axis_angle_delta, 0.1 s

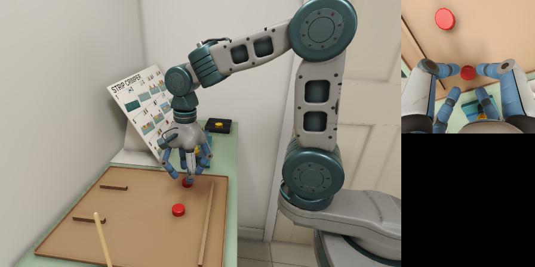R 523 -77 852, 0 0 -100, 46 -89 0, 48, tips 0 -34 158, 33 0 158, 0 33 158, -33 0 158. Base. Camera 377 440 1232, 18 -88 -44, -98 -20 0

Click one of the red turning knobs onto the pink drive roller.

position: 0.0 0.0 -0.1; rotation: -0.02 -0.15 -0.99 0.1; thumb: 0.0 0.0 0.0; index: 0.0 0.0 0.0; middle: 0.0 0.0 0.0; ring: 0.0 0.0 0.0
base: 0.0 0.0 0.0
